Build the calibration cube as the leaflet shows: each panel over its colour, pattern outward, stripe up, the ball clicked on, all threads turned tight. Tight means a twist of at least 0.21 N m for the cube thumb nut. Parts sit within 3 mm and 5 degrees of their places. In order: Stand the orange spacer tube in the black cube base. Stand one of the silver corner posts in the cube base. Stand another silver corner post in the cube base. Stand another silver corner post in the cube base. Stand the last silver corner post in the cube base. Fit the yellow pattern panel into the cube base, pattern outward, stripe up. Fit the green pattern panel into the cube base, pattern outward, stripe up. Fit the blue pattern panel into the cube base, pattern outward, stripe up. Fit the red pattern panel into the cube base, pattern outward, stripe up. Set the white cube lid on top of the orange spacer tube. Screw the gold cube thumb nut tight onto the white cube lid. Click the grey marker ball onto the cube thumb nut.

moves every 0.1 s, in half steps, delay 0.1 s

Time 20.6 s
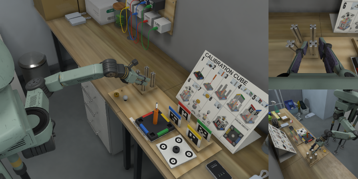C543 R517719508567562541552500415031e390706473

hold
hold
hold
hold
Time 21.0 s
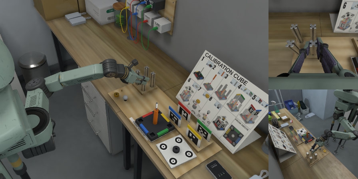C543 R517719508567562541552500415020e390706473

R500496500
R500488500
R500476500
R502466496
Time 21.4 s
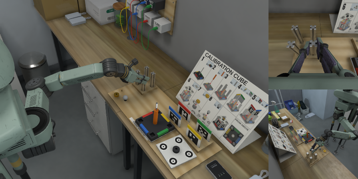C543 R517717508567562541552500415019e390706473

R508454485
R514444471
R520440450
R529442431
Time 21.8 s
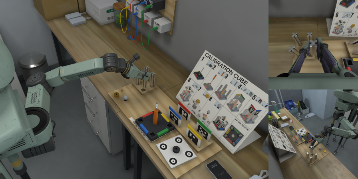C543 R519707503567562541552500415019e393700475

R537450412
R540464402
R542478400e560458507
R545488395e570460505
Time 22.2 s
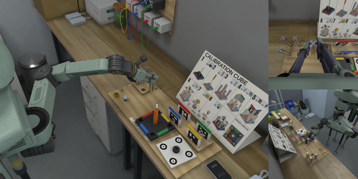C543 R528697484567562541552500415019e402691478

R546496391498500500500
R545502395
R543514396
R540526402
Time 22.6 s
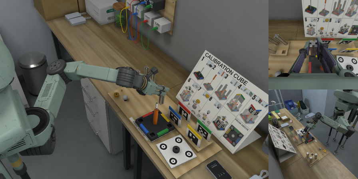C543 R538697461567562541552499415019e419684478

R535536414
R529542431
R520540454
R512534471
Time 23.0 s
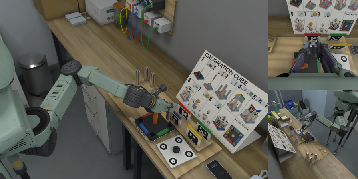C543 R545705444567562541552499415019e435684476

R504522486
R500512496
R500506500
hold
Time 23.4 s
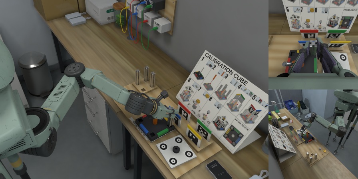C543 R546710441567562540552499415019e439686475

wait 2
R500500502
R500502502
R500504500500498498500
R498504500
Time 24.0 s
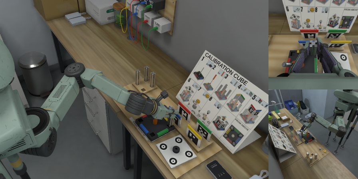C543 R546710441567562540552499415019e438686475

R498506500
R500508500
R500510500
R500510500
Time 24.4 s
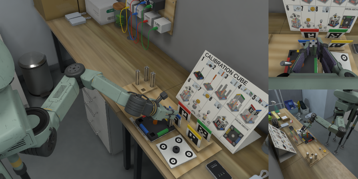C543 R546711441567562541553499415019e438687475

R500512500
R500512500
R500510500
R500508500
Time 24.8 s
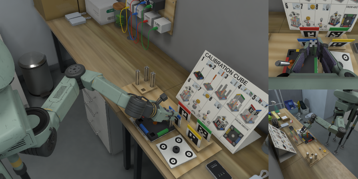C543 R546714441567562541553499415019e438688476

R500508500
R500508500
R500506500
R500504500
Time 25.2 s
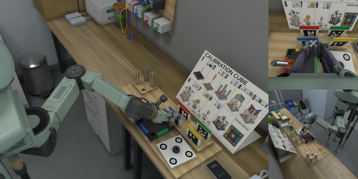C543 R546716441567562541553499415019e438690476

hold
R500502500
hold
hold
R500502500500500500510
R500502500500500500508
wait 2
R500500500
hold
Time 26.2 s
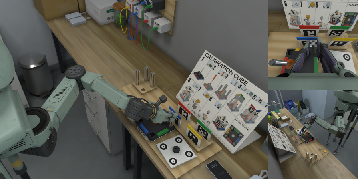C543 R546716441567561541553499415019e438690476

hold
hold
hold
hold
R498494498
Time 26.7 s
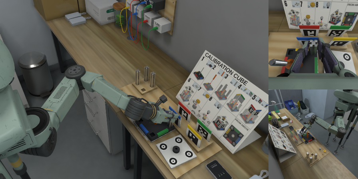C543 R546716441567562541553499415028e438690476

R494484497
R489468493
R481452490
R476436485
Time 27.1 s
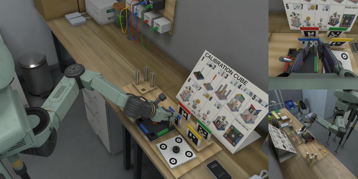C543 R544711440567562541553499415028e438688476

R471424486
R468426496
R466434512500500502512
R463452540
